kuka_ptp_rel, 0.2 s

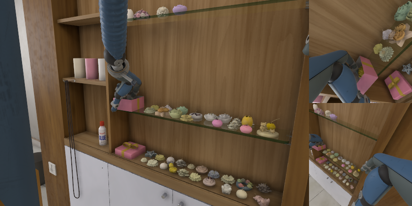R joints 141 58 43 113 104 41 -143, 648 -273 531, -7 25 -97, 97 26 0, 154, tips 26 -17 196, 37 167 198, 7 168 200, -22 168 194. L joints 109 -21 -37 86 -8 10 27, 856 477 281, 8 49 -86, -99 -8 -14, 64, tips 26 -13 198, 26 -136 200, 10 -70 120, -18 -65 106. Torso joints 421. Camera 116 -226 509, 80 56 -22, 57 -82 0

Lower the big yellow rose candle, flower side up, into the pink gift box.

R: PTP_REL {A1 -0.01, A2 -0.06, A3 0.01, A4 -0.01, A5 -0.01, A6 -0.01, A7 0.05}
L: PTP_REL {A1 0.11, A2 -1.19, A3 -0.05, A4 0.82, A5 0.62, A6 0.03, A7 0.27}
L: GRIP(63.5)
